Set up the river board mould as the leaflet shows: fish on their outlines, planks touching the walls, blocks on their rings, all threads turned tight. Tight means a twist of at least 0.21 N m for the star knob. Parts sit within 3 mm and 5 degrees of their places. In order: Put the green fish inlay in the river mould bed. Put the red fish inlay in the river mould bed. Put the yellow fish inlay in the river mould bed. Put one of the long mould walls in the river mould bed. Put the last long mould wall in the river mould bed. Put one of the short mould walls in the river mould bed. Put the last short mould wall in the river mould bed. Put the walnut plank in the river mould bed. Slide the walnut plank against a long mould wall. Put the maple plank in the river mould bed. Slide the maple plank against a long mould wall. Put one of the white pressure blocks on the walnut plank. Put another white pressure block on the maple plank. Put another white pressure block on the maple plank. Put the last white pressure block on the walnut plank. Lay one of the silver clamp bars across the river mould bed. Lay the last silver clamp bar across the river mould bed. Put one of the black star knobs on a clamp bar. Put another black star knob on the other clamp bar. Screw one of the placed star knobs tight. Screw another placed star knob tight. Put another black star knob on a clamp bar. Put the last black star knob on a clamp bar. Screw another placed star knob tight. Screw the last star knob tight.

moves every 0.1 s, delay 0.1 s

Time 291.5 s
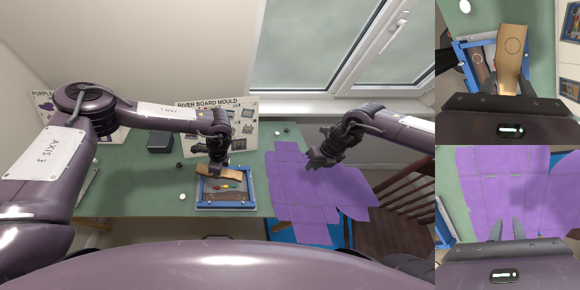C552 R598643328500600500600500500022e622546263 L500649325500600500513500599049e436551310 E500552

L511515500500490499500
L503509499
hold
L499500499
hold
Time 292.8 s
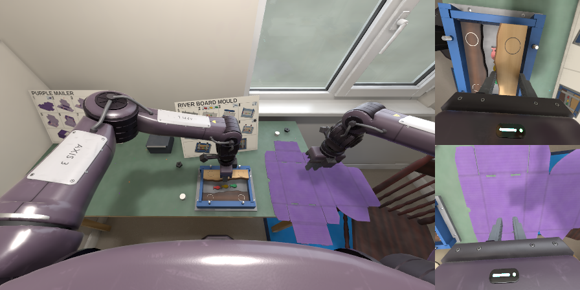C552 R598643328500600500600500500022e623546263 L505655325500600500500500600049e439555310 E500552

hold
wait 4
L499500499501501500500
L498502500
L498503499
L499504499
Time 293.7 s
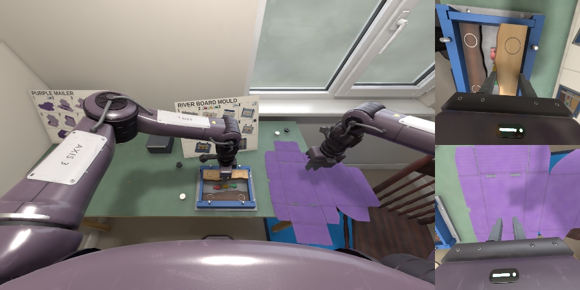C552 R598643328500600500600500500022e623546263 L504656326500600500500500600049e439555310 E500552

L499505499
L499504499
hold
hold
hold
L499506499
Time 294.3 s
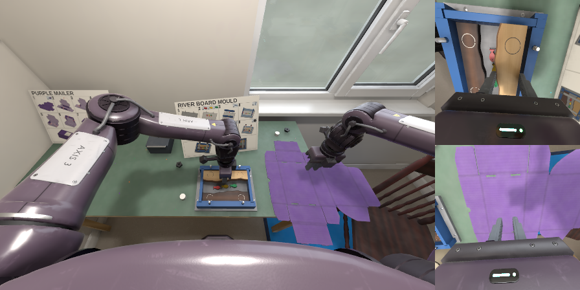C552 R598643328500600500600500500022e623546263 L504658326500600500500500600049e440556310 E500552

L499514499
L499518499
L499518499
L499512499
L499505499
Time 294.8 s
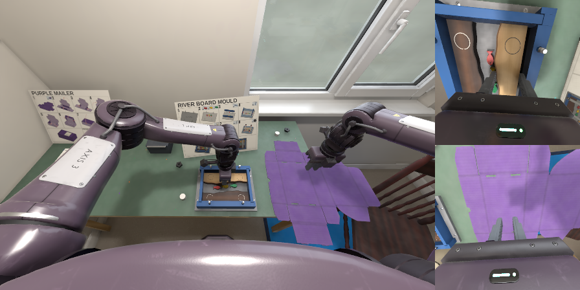C552 R598643328500600500600500500022e623546263 L504666326500600500500500600049e441562309 E500552

hold
L499500499
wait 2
L499500499500500500510
L499500499500500500503
L499497499
L499491499
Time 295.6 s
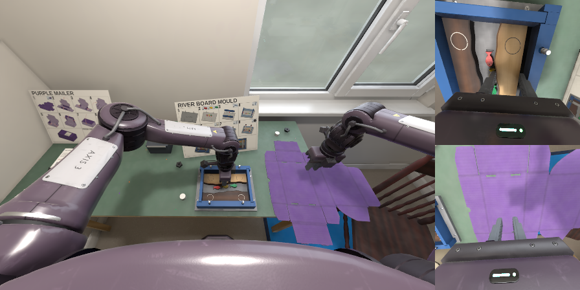C552 R598643328500600500600500500022e622546263 L504667326500600500500500600049e441562309 E500552

L500483499
L499478499
L498481501500500500536
L499488506
L499496509
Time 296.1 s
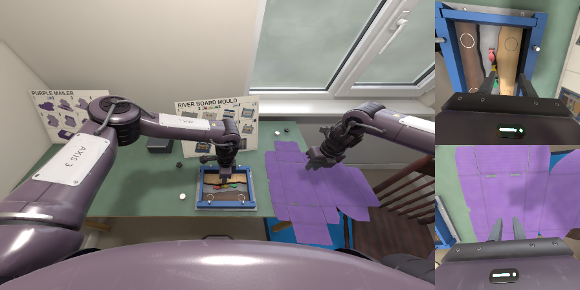C552 R598643328500600500600500500022e623546263 L504658327500600500500500600052e440557310 E500552

L500500509e507498500
L500501505500500500540e504498499
L499500502e504499500
hold
hold
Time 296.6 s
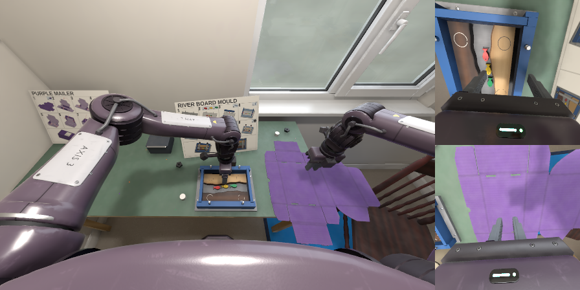C552 R598643328500600500600500500022e622546263 L504659330500600500500500600092e441556310 E500552

L499504499
L499513499
L499518499
L499517499
L499511501
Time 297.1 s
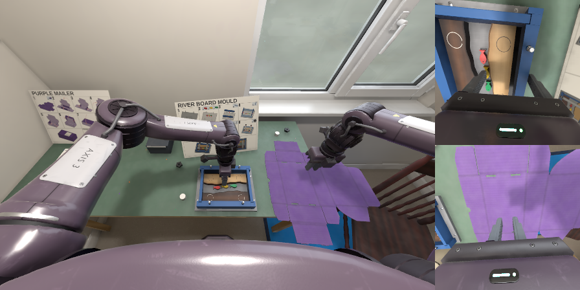C552 R598643328500600500600500500022e622546263 L504665330500600500500500600092e443560309 E500552

L499505505
L499501508
L499499508
L499499507
L499499504
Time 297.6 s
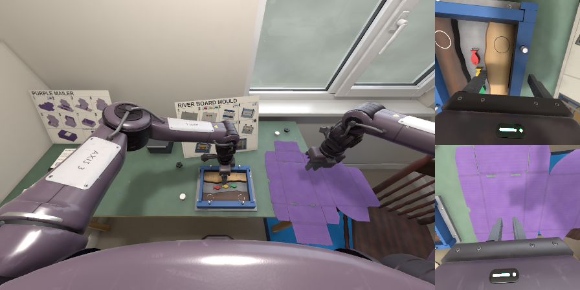C552 R598643328500600500600500500022e622546263 L504667334500600500500500600092e444561309 E500552

L499499501
L499499501
L499499500
L499498498
L499498497
hold
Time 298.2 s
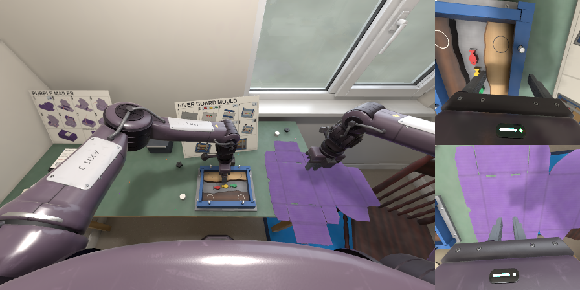C552 R598643328500600500600500500022e622546263 L504667334500600500500500600092e444561309 E500552

hold
L499499498
hold
L499497499
L499492499
